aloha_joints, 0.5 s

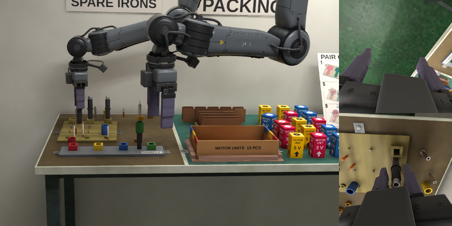R joints 13 4 16 66 -1 -80 -15, 480 -377 84, 0 0 -100, -1 -100 0, 32. L joints -7 -5 8 110 -18 -102 9, 384 254 206, 0 0 -100, 0 -100 0, 94. Torso joints 648. Base. Camera 736 1310 528, -32 -91 -27, -94 33 3
[-0.127, -0.083, 0.137, 1.912, -0.309, -1.784, 0.156, 1.00, 0.228, 0.071, 0.278, 1.150, -0.015, -1.391, -0.263, 0.35, 0.648, 0.000, 0.000, 0.000]

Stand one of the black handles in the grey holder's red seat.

[-0.127, -0.083, 0.137, 1.912, -0.309, -1.784, 0.156, 1.00, 0.228, 0.071, 0.278, 1.150, -0.015, -1.391, -0.263, 0.27, 0.648, 0.000, 0.000, 0.000]
